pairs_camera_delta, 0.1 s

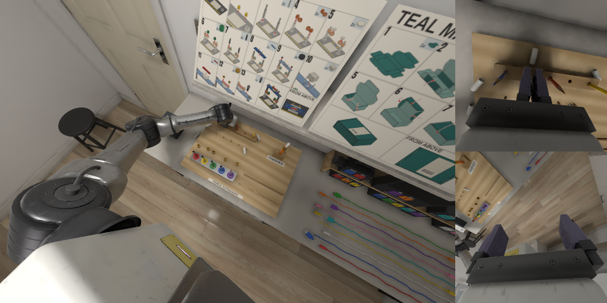R 348 212 151, 0 36 93, 50 81 -32, 94. L 16 -169 844, 20 -2 98, 87 45 -17, 6. Base. Head 37 69. Camera 813, 0 -36 -93

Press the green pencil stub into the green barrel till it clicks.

R: position x=+0 y=+0 z=+0 | L: position x=+0 y=-7 z=-18 rotation rx=-0.1 ry=+0.0 rz=+0.0 grip=-6 | base forward=+0 left=+0 turn_left=+0.0
